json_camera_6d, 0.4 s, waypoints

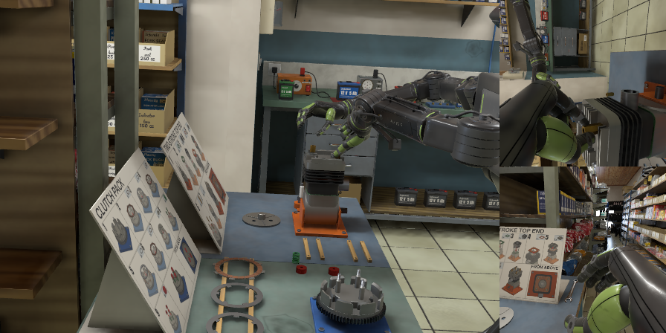R 195 -126 1949, -51 74 -43, -83 -56 3, 47, tips 15 16 124, 21 78 126, 4 78 126, -13 78 122, -28 80 109. L 235 -37 1611, -60 59 54, -53 21 -82, 0, tips 16 -38 124, 16 -59 125, 6 -45 63, -11 -42 56, -22 -42 51. Base. Camera 611, 5 -96 -27
{"right": {"position": [0.195, -0.126, 1.949], "rotation": [0.222, -0.370, -0.902, -0.828, -0.560, 0.026], "gripper": 0.047, "thumb": [0.015, 0.016, 0.124], "index": [0.021, 0.078, 0.126], "middle": [0.004, 0.078, 0.126], "ring": [-0.013, 0.078, 0.122], "little": [-0.028, 0.080, 0.109]}, "left": {"position": [0.235, -0.037, 1.611], "rotation": [0.593, 0.783, -0.188, -0.535, 0.209, -0.819], "gripper": 0.000, "thumb": [0.016, -0.038, 0.124], "index": [0.016, -0.059, 0.125], "middle": [0.006, -0.045, 0.063], "ring": [-0.011, -0.042, 0.056], "little": [-0.022, -0.042, 0.051]}, "base": [0.000, 0.000, 0.000]}

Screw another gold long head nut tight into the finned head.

{"right": {"position": [0.196, -0.126, 1.949], "rotation": [0.222, -0.369, -0.903, -0.828, -0.560, 0.025], "gripper": 0.047, "thumb": [0.015, 0.016, 0.124], "index": [0.021, 0.077, 0.126], "middle": [0.004, 0.078, 0.126], "ring": [-0.013, 0.078, 0.122], "little": [-0.028, 0.080, 0.109]}, "left": {"position": [0.236, -0.037, 1.611], "rotation": [0.563, 0.791, -0.238, -0.595, 0.188, -0.782], "gripper": 0.000, "thumb": [0.021, -0.076, 0.100], "index": [0.025, -0.019, 0.101], "middle": [0.006, -0.045, 0.063], "ring": [-0.010, -0.042, 0.056], "little": [-0.021, -0.041, 0.051]}, "base": [0.000, 0.000, 0.000]}
